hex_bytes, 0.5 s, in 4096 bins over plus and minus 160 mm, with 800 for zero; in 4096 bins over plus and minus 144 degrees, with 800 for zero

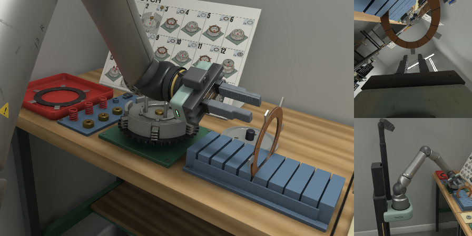R 135 219 521, 83 0 -56, 49 -50 72, 26. Camera 372, 3 43 90, 100 -7 0

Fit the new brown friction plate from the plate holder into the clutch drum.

80C8038677FE7FF801C34
